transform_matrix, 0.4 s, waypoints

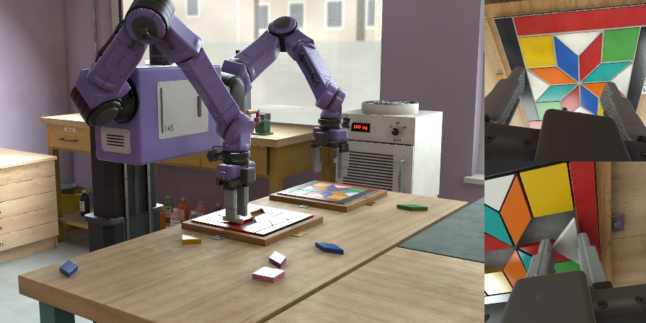R 352 -64 49, 0 0 -100, -1 -100 0, 31. L 377 346 92, 0 0 -100, -96 27 0, 94. Base. Camera 1298 -1292 445, -59 79 -17, 80 60 -1
right matrix: 1.000 -0.008 0.002 0.352 -0.008 -1.000 0.000 -0.064 0.002 0.000 -1.000 0.049; gripper: 0.031
left matrix: -0.273 -0.962 -0.003 0.377 -0.962 0.273 -0.001 0.346 0.002 0.003 -1.000 0.092; gripper: 0.094
base: 0.000 0.000 0.000

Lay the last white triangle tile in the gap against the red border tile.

right matrix: 1.000 -0.008 0.002 0.352 -0.008 -1.000 0.000 -0.064 0.002 0.000 -1.000 0.036; gripper: 0.026
left matrix: -0.273 -0.962 -0.003 0.377 -0.962 0.273 -0.001 0.345 0.002 0.003 -1.000 0.092
